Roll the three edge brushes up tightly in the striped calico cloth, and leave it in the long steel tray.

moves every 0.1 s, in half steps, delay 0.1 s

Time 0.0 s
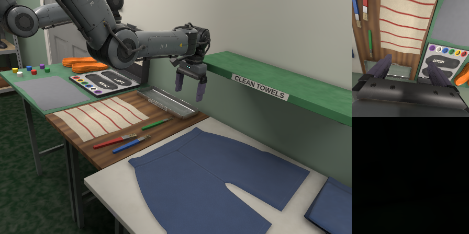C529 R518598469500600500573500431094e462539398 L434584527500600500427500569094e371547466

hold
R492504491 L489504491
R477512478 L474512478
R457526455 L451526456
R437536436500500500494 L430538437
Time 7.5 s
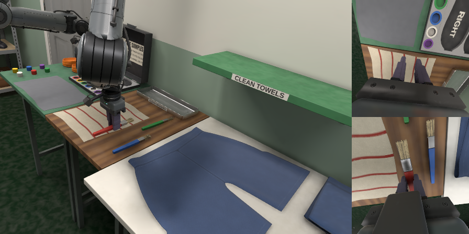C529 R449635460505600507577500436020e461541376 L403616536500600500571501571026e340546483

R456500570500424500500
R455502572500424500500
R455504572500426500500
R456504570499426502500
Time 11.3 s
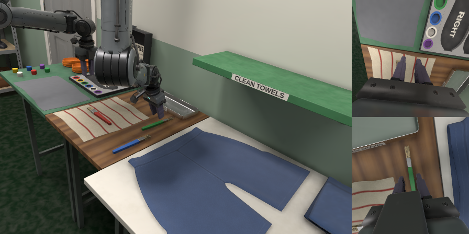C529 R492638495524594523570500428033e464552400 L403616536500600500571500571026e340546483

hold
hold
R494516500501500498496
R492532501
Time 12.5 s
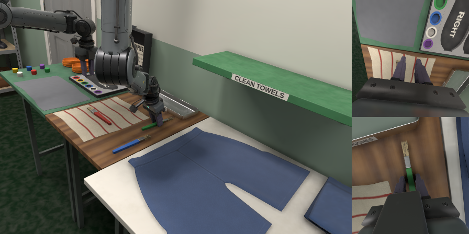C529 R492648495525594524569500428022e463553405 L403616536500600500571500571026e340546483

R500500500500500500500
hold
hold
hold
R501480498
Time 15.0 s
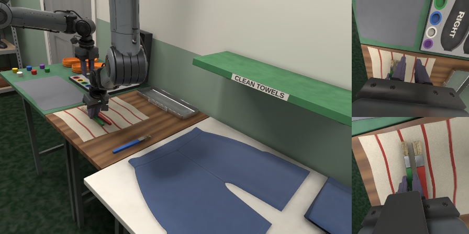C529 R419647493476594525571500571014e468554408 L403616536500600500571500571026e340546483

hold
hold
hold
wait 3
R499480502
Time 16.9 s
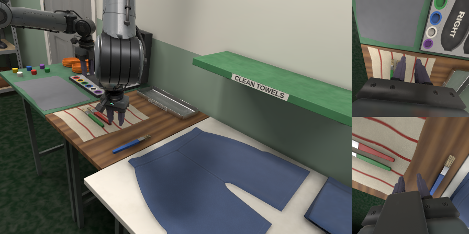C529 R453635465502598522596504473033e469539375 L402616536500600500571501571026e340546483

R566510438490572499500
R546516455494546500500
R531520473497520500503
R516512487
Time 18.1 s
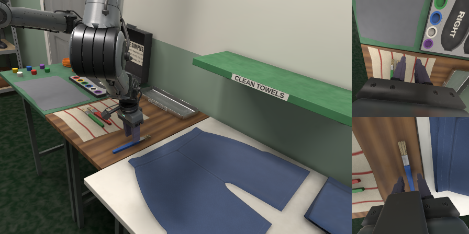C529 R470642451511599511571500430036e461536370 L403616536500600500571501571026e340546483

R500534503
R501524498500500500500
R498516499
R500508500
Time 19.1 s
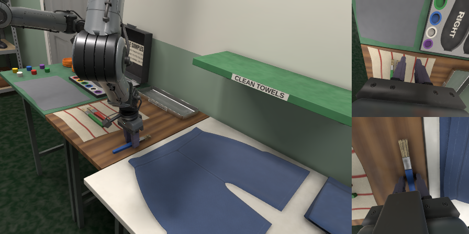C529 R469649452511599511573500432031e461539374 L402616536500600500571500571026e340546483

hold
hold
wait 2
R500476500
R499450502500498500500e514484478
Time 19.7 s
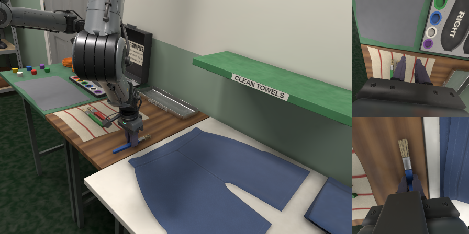C529 R469649452511599511573500432016e461539374 L403616536500600500571500571026e340546483

R487436512500488500500e524484478
R471436531500474500500
R449458557500450500500
R432484576500430500500
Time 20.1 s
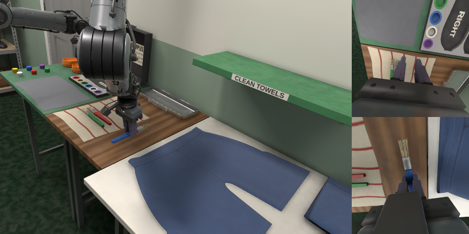C529 R466636455509599513580500440016e465536370 L403616536500600500571500571026e340546483

R425494585500424500500
R420496584500422500500
R419498583500422500500
R421498583499422502500
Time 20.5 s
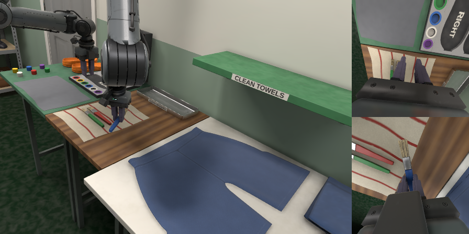C529 R450634473502599516600499492016e472545384 L403616536500600500571500571026e340546483

R421496583500422503500
R423498581500424503500
R432508571500432500500
R445522558500444500500
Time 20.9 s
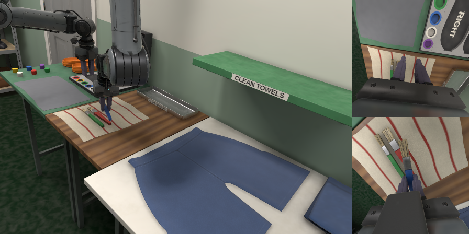C529 R432634491492599514587500550016e470553403 L403616536500600500571500571026e340546483

R470540532499468502500
R489550509
R498544499
R501528498503502500510
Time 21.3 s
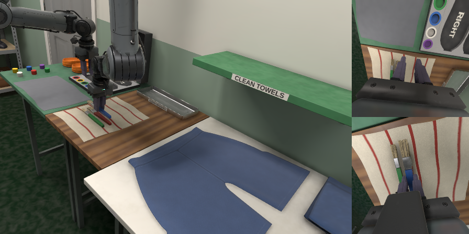C529 R424642499489599510570500571016e466555417 L402616536500600500571500571026e340546483

R502514501501500498509
R501504498500500500500
hold
hold
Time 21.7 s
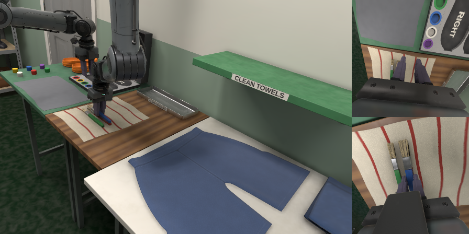C529 R425646499489599511570500571024e467555418 L402616536500600500571500571026e340546483

R500500500
hold
hold
R500480500 L490510484
R499460492 L480522465
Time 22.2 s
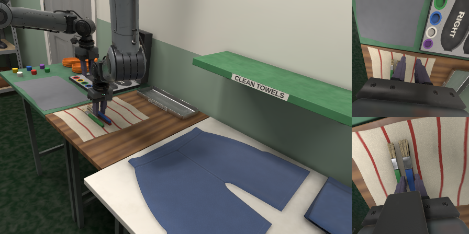C529 R425645499489599511571500571025e467555418 L403616536500600500570500571026e340546483

R494464461497500497500 L466532445e383454582
R494478430494500495500 L462542428e384440593
R492492404492500494500 L455548414e408442608
R493500389491500492500 L450552408e438452610
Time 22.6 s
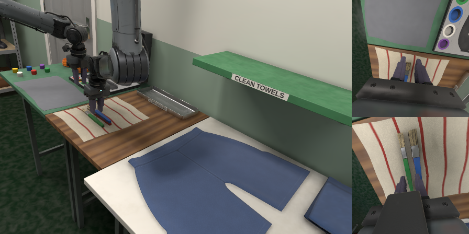C529 R424638488492599508571500571025e469554410 L395624522499600500571501571026e319537499

R491504382492500491500 L446554406e467468588
R492504380492500491500 L444556405e488484548
R493504397491500492500 L453546420501502498500e499496517
R493502428494500495500 L466532445
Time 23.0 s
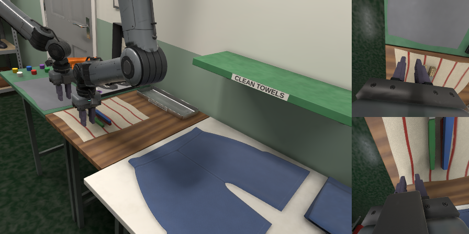C529 R422639462498600502571500571025e480550401 L384636502499600500571501571026e310531517

R496502462497500497500 L481518473
L495506488
R501500498 L500500497
hold
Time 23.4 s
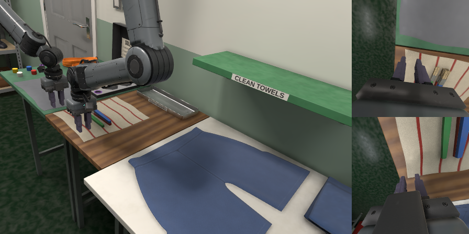C529 R422639454500600500571500571025e484548399 L380639496500600500571500570026e311531517

hold
R505514504 L501512498
R509534511 L503534500
R509542511 L503544503
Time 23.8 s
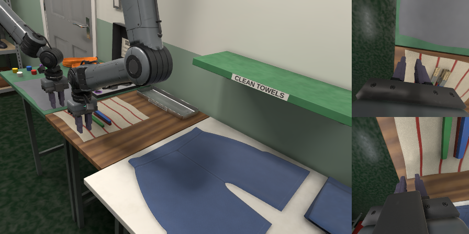C529 R422641455500600500571500571025e483548399 L380641496500600500571500570026e311531516

R505538504 L502538501
R500530500 L500528500
R500520500500500500494 L498520499500500500493
R503512503 L500512503
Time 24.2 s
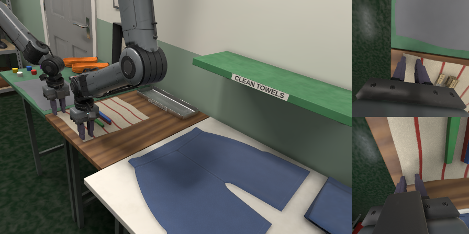C529 R423649456500600500571500571025e480550401 L381649496500600500571500570026e315535514

R505504504500500500487 L505504504500500500486
R506504505 L508504506
R508504506500500500490 L506504508500498500494
R509504505500500500493 L508504509
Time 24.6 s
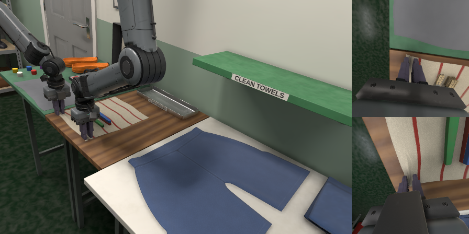C529 R424650457500600500571500571013e479550401 L381650497500600500571500570006e316535514

R510504506500500500494 L506504508500500500495
R510504506501500498494 L508504509
R507504504501500498492 L506504508
R506504502500500500492
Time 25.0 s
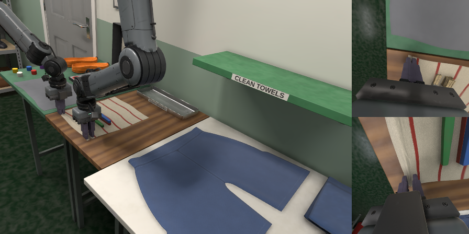C529 R425650458500600500571500571013e479550401 L382650498500600500571500571003e316536514

hold
R504504501500500500495
hold
hold
hold
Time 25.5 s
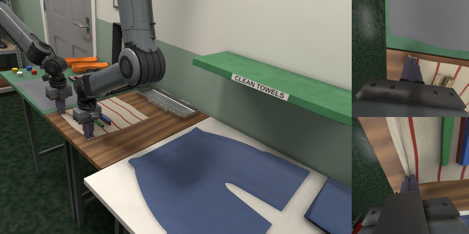C529 R425650458499600500571501571005e479550401 L382650498500600500571500571003e316536514

hold
hold
hold
R510490506497500503500 L511490512497500503500
R517476514494500508500 L520476520492500506500
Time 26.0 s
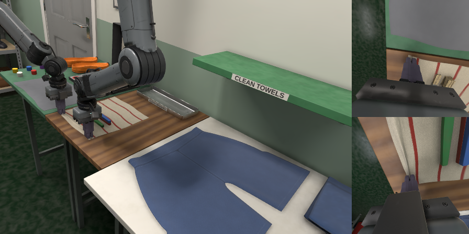C529 R425650458500600500571501571002e479550401 L382650498500600500571500571003e316536514

R525464524488500511500 L530462526487500512500
R529458530486500514500 L532456530484500515500
R535460535484500515500 L538460538486500517500
R541468538484500515500 L542470543486500517500
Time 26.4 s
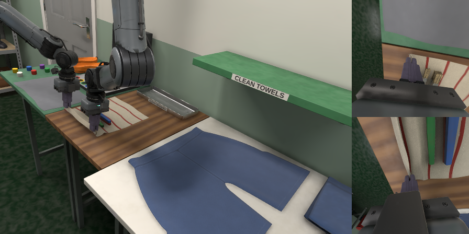C529 R430642463491599492570512570002e472550395 L388642503492599491570512570003e318538508

R547482540483500514500 L544482548486500517500
R549494542483500514500 L545494546486500517500
R546504545484500513500 L549504547486500517500
R547512543484500513500 L548512546486500517500
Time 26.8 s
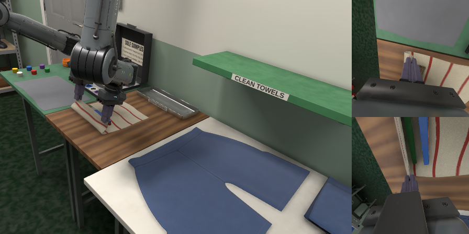C529 R439638472479596480568529568002e448552404 L398638514480596480568528568003e339547489

R543526539487500512500 L546522542487502512500
R535536535490500512500 L541534538488502511500
R526538525491500508500 L528538529492500509500
R517532517495500503512 L518534518495500506512
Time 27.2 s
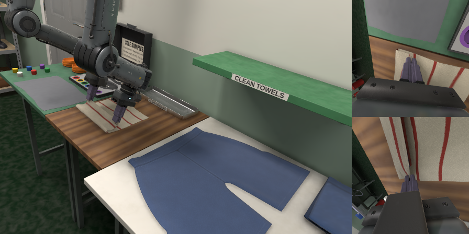C529 R448643481470591470564542564002e447555423 L408643523471591470565542564003e361554495

R506518508499500502500 L508520509
R505506504 L506506505
hold
R502500501500500500500
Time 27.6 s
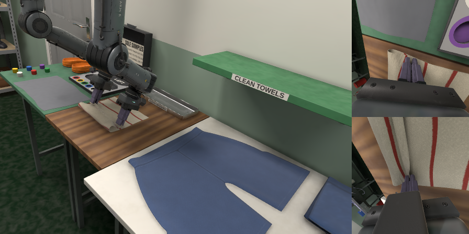C529 R450648483468589468563545563004e452555429 L411647526468589468563545563014e366555502

hold
hold
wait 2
R508478506 L508478506
R512458510501500498504 L509458511501500498505
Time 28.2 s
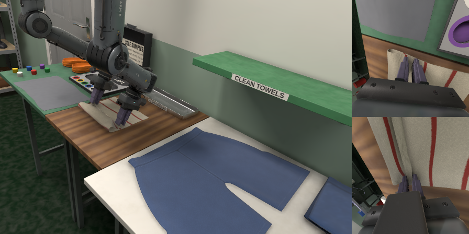C529 R451648483468589468563545563014e452555429 L411647526468589468563545563015e366555502

R500454497510500488500 L494454498512500489500
R484462476518500479512 L470462483523500480512
R468478460522500477500 L456478465524500478500
R467490464524500475500 L458492466522500477500e359464508
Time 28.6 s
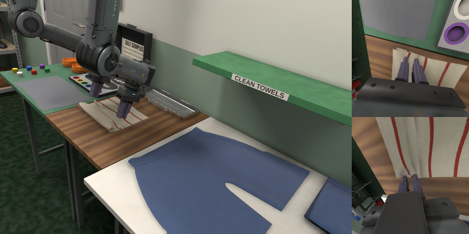C529 R451638482476594475567535566018e446554420 L409638526476594476567534566018e358553493

R467496464525500477500e604484394 L462496468521500476500e351452539
R462500462524498478504e623476421 L462498465521500476504e362444572
R463500463521498481500 L463498466519500477500e387442598
R478500468516500487500 L468498476514500483500e426452590
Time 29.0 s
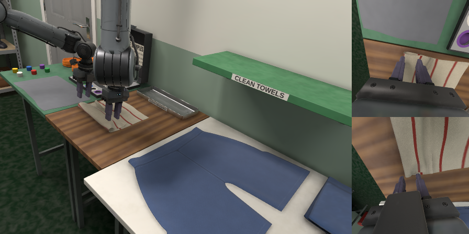C529 R443637475494600493570510571030e467551398 L400637518492599493570510570031e327544501

R491500479508502494500 L483500489508500491500e468474547
hold
hold
L497500500
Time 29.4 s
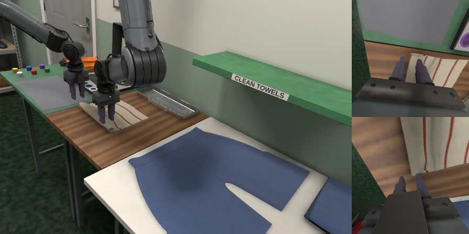C529 R440636470500600500571500570030e480548397 L396637514500600500571500571031e318537513

R503516500 L500514500
R507546498 L508544499
R510558498 L511558499
R507548498 L507550501
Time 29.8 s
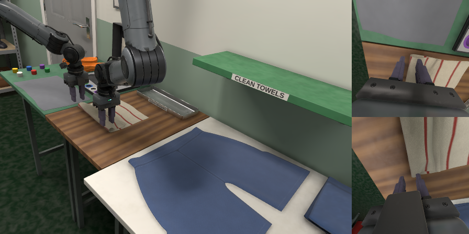C529 R441641470500600500571500570030e481549398 L397641514500600500571500571031e320539513

R501534498 L501534498
R499522502 L498522499
R502512501500500500492 L500512500500500500492
R503506503 L503504505
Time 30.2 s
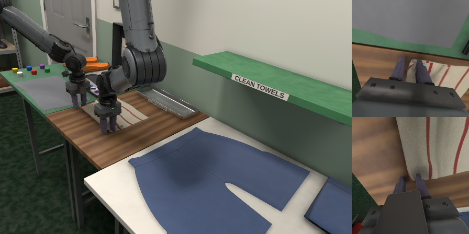C529 R442649470500600500571500570030e480550402 L398650514500600500571500571031e324542514

R507504504500500500484 L505504507500500500484
R509504505 L508506509
R510504506498500499478 L508504509499500502480
R507504504 L502504504
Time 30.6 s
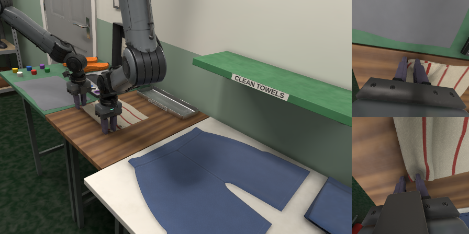C529 R443650471500600501571499570022e480550402 L399650516501600501571499571015e325542514

R503504500 L500506503
R506506500 L502506504
L502506504
hold
